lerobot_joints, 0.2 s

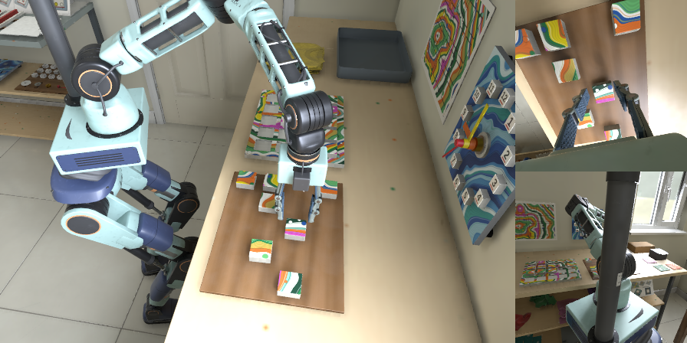R joints -1 60 -68 90 58 71 29, 450 -347 63, 0 1 -100, 96 -29 0, 58. Torso joints 298. Camera 270 -843 712, 13 70 -70, 98 -18 -1
{"j1.pos": -0.9, "j2.pos": 60.3, "j3.pos": -67.8, "j4.pos": 89.9, "j5.pos": 58.4, "j6.pos": 71.3, "j7.pos": 29.1, "grip.pos": 42, "t1.pos": 298.0}

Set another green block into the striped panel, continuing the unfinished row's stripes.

{"j1.pos": 1.3, "j2.pos": 61.1, "j3.pos": -67.5, "j4.pos": 88.6, "j5.pos": 59.1, "j6.pos": 71.1, "j7.pos": 30.4, "grip.pos": 42, "t1.pos": 297.9}
